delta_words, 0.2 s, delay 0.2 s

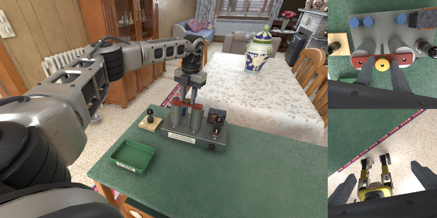R 348 42 28, 0 100 0, 70 0 -71, 110. L 97 330 538, 1 100 0, 79 -1 -62, 34. Base. Head 45 35. Camera 1299, 0 57 82, 100 0 0

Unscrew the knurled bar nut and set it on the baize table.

L right 0 ccw 36 close 16 B500500500
